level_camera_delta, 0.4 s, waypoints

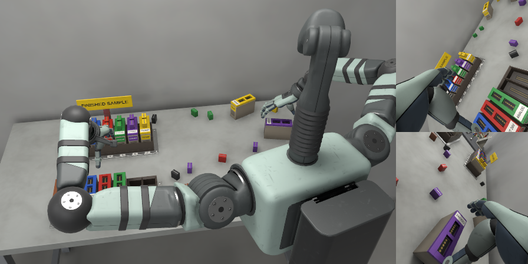R 307 930 1186, 0 100 0, -100 0 10, 81, tips 13 -27 93, 18 105 94, 3 106 95, -11 107 91. L -277 800 863, 0 100 1, -11 1 -99, 81, tips 13 27 93, 18 -105 93, 4 -106 95, -11 -106 91. Base. Camera 1873, 0 64 77, 100 0 0

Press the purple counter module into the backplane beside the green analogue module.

R498526499500501500500t500505504i500491506m500492506r500492506 Lt500500499i500499500m500500500r500500500 B500500500
